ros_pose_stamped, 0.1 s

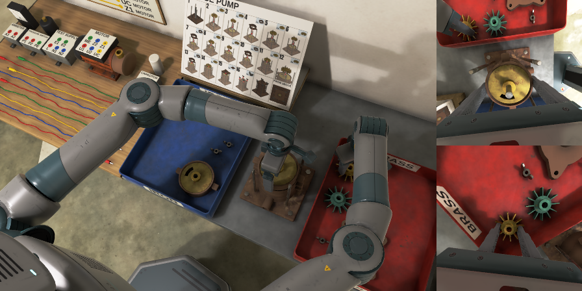R 784 -321 855, 0 0 -100, -81 58 0, 48. L 621 -150 961, 0 0 -100, -99 -16 0, 120. Base. Camera 272 -333 1980, 28 33 -90, 57 -81 -12
right_pose: {position: {x: 0.7845, y: -0.3206, z: 0.8553}, orientation: {x: -0.457, y: 0.890, z: -0.002, w: 0.002}}
right_gripper: {position: 0.0481}
left_pose: {position: {x: 0.6210, y: -0.1499, z: 0.9606}, orientation: {x: -0.760, y: 0.650, z: -0.001, w: 0.002}}
left_gripper: {position: 0.1199}
base: {forward: 0.0000, left: 0.0000, turn_left: 0.000}

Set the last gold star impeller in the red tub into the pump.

right_pose: {position: {x: 0.7842, y: -0.3207, z: 0.8562}, orientation: {x: -0.457, y: 0.890, z: -0.002, w: 0.002}}
left_pose: {position: {x: 0.6205, y: -0.1500, z: 0.9544}, orientation: {x: -0.760, y: 0.650, z: -0.001, w: 0.002}}
left_gripper: {position: 0.1096}
base: {forward: 0.0001, left: 0.0001, turn_left: 0.000}
